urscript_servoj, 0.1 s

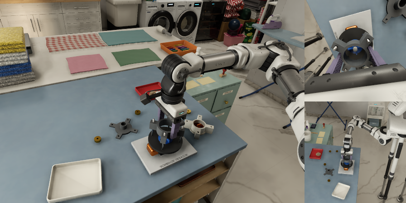R joints 35 99 -85 125 -79 89 -3, 586 183 114, -1 0 -100, 100 5 -1, 69. Torso joints 678. Base. Camera 189 476 582, 70 -40 -60, -45 -89 7
servoj([0.6169, 1.7254, -1.4819, 2.1754, -1.3859, 1.5564, -0.0594])
rq_move(95)
set_torso([0.678])
set_base([0.000, 0.000, 0.0000])

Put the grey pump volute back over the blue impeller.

servoj([0.6150, 1.6960, -1.5423, 2.1902, -1.4446, 1.5218, -0.0503])
rq_move(118)
